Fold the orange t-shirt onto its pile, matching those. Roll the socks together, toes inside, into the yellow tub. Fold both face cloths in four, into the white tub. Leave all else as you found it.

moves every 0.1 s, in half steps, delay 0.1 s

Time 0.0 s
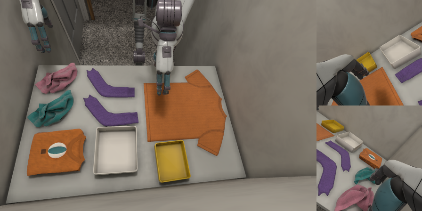C565 R395653395500600500514500401119t521486652i530630654m506630655e369667508 L518655354500600500486500599119t521514652i530370654m506370654e536692443

hold
R500502500 L500502500
Re503498504 Le501498508
Re507494507 L500504500e504492514
R500500500e510488511 Le505488519
R500504502e512486514 Le508484525
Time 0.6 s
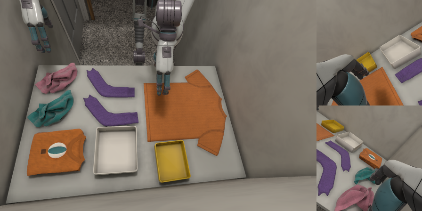C565 R395653395501600500514499401119t521486652i530630654m506630655e370667509 L518655354499600500486500599119t521514652i530370654m506370654e537691444

Re515484516 L500504500e511482529
Re519482517 Le511476533
Re519480517 Le512474537
R500502500e521478519 L500504502e512470539
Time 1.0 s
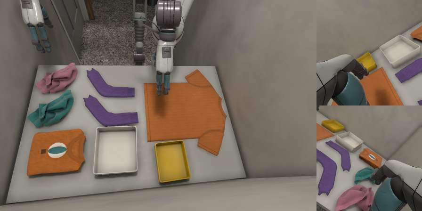C565 R395653395501600500514500401119t521486652i530630654m506630655e372664512 L518656354500600500486500599119t521514652i530370654m506370654e538687449

Re521478519 Le512468541
Re521476519 Le512466539
R500502502e521476517 Le512464537
Re521478517 L500502500e513462534
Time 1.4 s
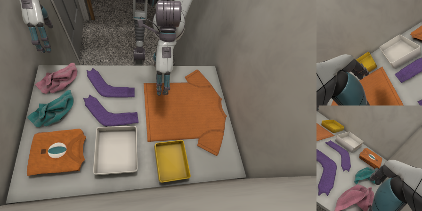C565 R395653395501600500514500401119t521486652i530630654m506630655e377659516 L518656355500600500486500599119t521514652i530370654m506370654e541681457

Re518480513 Le513464530
R500500500e516484510 L502500500e510468527
R500500500e511488506 L502500502e507476521
R502496500e509490505 L500496500e504480514
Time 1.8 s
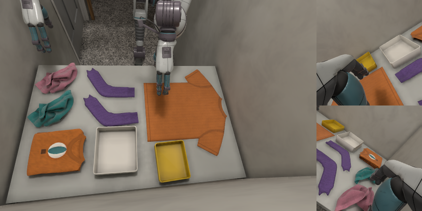C565 R395653395501600500514500401119t521486652i530630654m506630655e380655518 L518656354500600500486500599119t521514652i530370654m506370654e543673463

Re505494503 L498496500e504486510
hold
L500498500
hold
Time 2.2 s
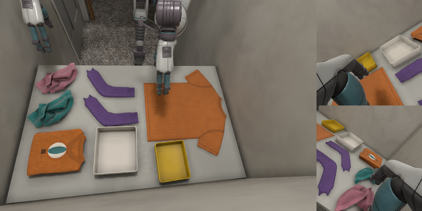C565 R395653395501600500514499401119t521486652i530630654m506630655e382653519 L518655355500600500486500599119t521514652i530370654m506370654e544670465

hold
hold
R525500494t500501500i500499500m500499500 L515500508t500499500i500501500m500501500e528506500
R551504488t500504501i500496501m500495500 L531504517500498500500t500496501i500504501m500505500e559512499
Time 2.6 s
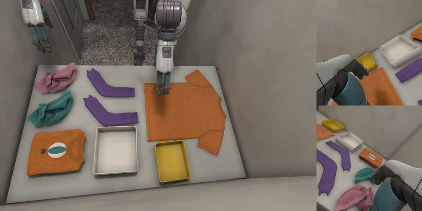C565 R395653395501600500514500401119t521486652i530630654m506630655e381654519 L518656355499600500486500599119t521514652i530370654m506370654e544670465

R567504485t500508501i500493501m500492500 L542506522500496500500t500493501i500507501m500508500e577514500
R569502485t500510501i500491501m500490500 L542504522t500490501i500509501m500510500e579510500
R567502486t500510500i500490500m500490500 L540502520500498500500t500489500i500510500m500510500e577506500
R565504486500500500500t500505500i500490500m500490500 L538504520500496500500t500490500i500510500m500510500e577504500
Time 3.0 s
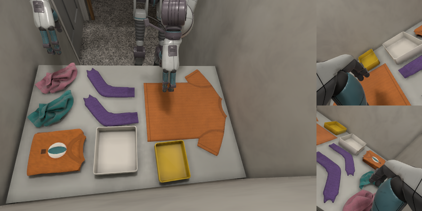C565 R407654393500600500514500401106t522495653i530621655m506622654e383655515 L525657358500600499484501599107t522506653i530379655m506378654e558673466

R564506484t500504500i500497500m500495500 L536504523t500494501i500503500m500503500e577502502
R564504484t500504500i500497500m500496500 L538504522t500499500i500499500e577500502
R565504486t500506500i500499500m500499500 L540504520502498500500t500499500i500502500m500502500e577496502
R561504486500498500500t500501500i500501500m500499500 L537506518502496500500t500494500i500504500e573494503
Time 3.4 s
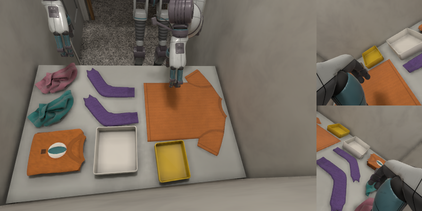C565 R420655390500600500514500401091t522502653i530613655m506613654e384657509 L532658363500600499482501598091t522497654i530386655m506385654e574674466

R539502492t500501500i500501500 L524500512t499500500i500499500m500501500e547494501
R515500496500500500500i500499500 Lt500501500i500499500m500501500e518498501
Li500500499
Li500502500
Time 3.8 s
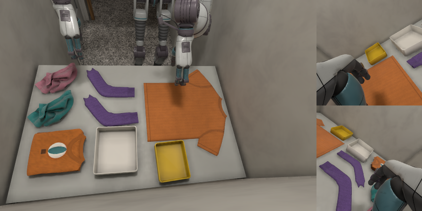C565 R429656388500600500514500401088t522505653i530613655m506612654e386658504 L538659366500600500481500598088t521495654i530387655m506387654e584673467

Li500501500
hold
R508500499t500504500i500498500m500497500
R517504495t500507500i500495500m500493500
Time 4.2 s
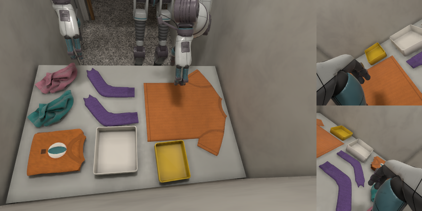C565 R428656388500600500514500401087t522505653i530612655m506612654e386658504 L537658366500600500481500598087t522496654i530388655m506388654e584673467

R527506492t500510500i500492500m500490500
R534506487t500511500i500490500m500489500
R544508485t500504500i500489500m500495500
R552510484t500502500i500496500m500495500
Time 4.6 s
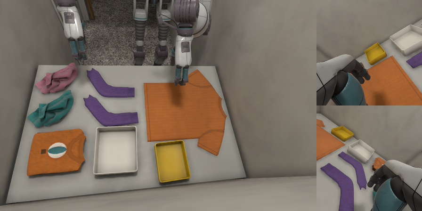C565 R433657386500600500514500401067t522515653i530603655m506602655e387659501 L537658366500600500481500598087t522496654i530389655m506388654e584673467

R562512482t500502500i500496500
R570514479t500503500m500497500
R575514476t500502500i500497500m500499500
R579514475t500506499i500495499m500497499
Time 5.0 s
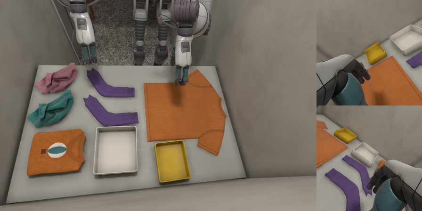C565 R443659383500600500514500401059t522518653i530597655m506597655e392662494 L538658366501600500481500598087t522496654i530389655m506388654e584673467

R579514475t499500500i500500499m500499500
R577516478t499500500i500502500
R572514479m500501500
R566512480m500501500
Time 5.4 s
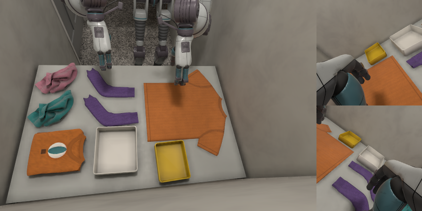C565 R461663378500600500514500401054t521520653i530595654m506595654e400666483 L538658366501600500481500598087t522496654i530389655m506388654e584673467

R556510483
R548510486
R541508488
R535506488
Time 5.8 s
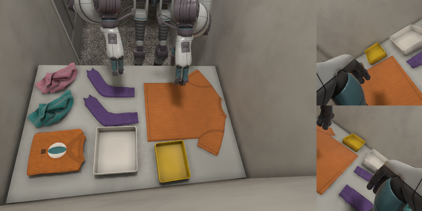C565 R473665374500600500514500401056t521520653i530596655m506596654e408669477 L538658366501600500481500598087t522496654i530389655m506388654e584673467

R523504492
R512502496
hold
hold
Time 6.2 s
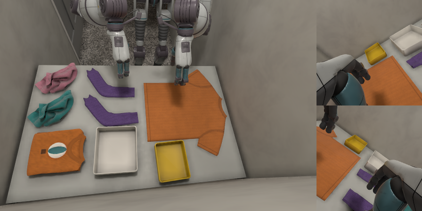C565 R478666372500600500514500401056t521520653i530596655m506596654e412671474 L538658366500600500481500598087t522496654i530389655m506388654e584673467

hold
hold
R502500502 L504500501 B500499500
R504500501 L506500501 B501498500
R507500503 L507500503 B501496500
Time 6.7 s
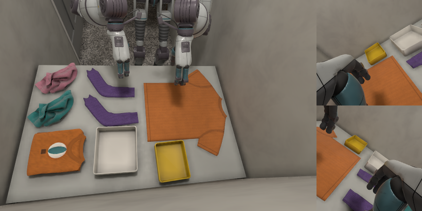C565 R479666372500600500514500401056t521520653i530596655m506596654e412671474 L538658366500600500481500598087t522496654i530389655m506388654e584673467

R509500503 L509500503 B501495500
R511502504 L511500504 B501493500
R513500506 L513500506 B501492500
R517500505 L517500505 B502491500
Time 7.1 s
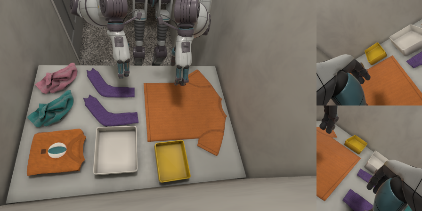C565 R479666372500600500514500401056t521520653i530596655m506596654e411671473 L538658366500600500481500598087t522496654i530389655m506388654e583673467

R519500507 L519500505 B502491500
R521500507 L521500507 B502490500
R523500506 L524500508 B502488500
R524498508 L524500510 B503487500
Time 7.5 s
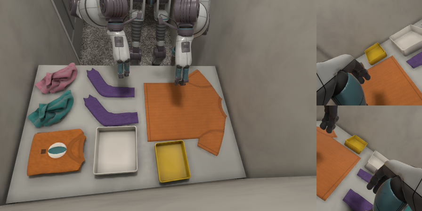C565 R479666373500600500514500401056t521520653i530596655m506596654e410672471 L538658366500600500481500598087t522496654i530389655m506388654e582674467

R526498510 L524500508 B503486500
R526500510 L528502508 B503486500
R530502509 L532500509 B503485500
R530502511 L532498511 B503484500
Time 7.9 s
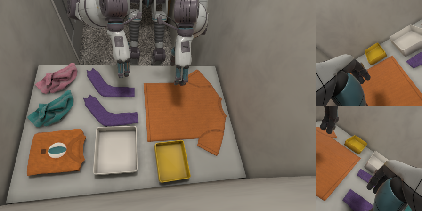C565 R478666373500600500514500401056t521520653i530596655m506596654e408673468 L538658366500600500481500598087t522496654i530389655m506388654e580674468

R532500511 L530498511 B503483500
R530500511 L530500511 B503483500
R532500511 L530502511 B504483500
R534500513 L534502513 B504483500
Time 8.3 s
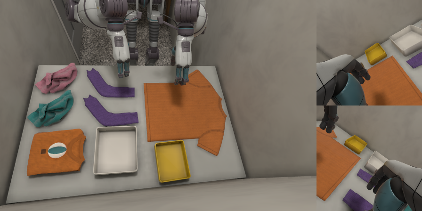C565 R478666373500600500514500401056t521520653i530596655m506596654e406675465 L538658366500600500481500598087t522496654i530389655m506388654e578674469

R536498513 L536500513 B504483500
R534500511 L534500513 B503482500
R534500513 L532500513 B503482500
R532500513 L532500513 B503482500
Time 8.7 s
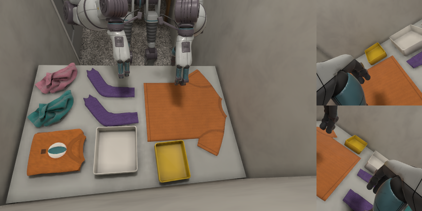C565 R479666372500600500514500401056t521520653i530596655m506596654e404676462 L538658366500600500481500598087t522496654i530389655m506388654e575675470

R532500513 L532500511 B504483500
R532500511 L534500511 B504483500
R532500511 L534500509500500502500e525498516 B504483500
R532500511 L532500511e525498516 B503484500
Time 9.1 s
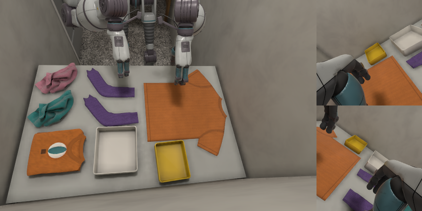C565 R478666373500600500514500401056t521520653i530596655m506596654e402677459 L537658366501600500481500598087t522496654i530389655m506388654e572675471

R530500511 L530498511 B503485500
R528500510 L526500512 B503485500
R528500510 L528500510 B503486500
R526500508 L526500508 B502487500
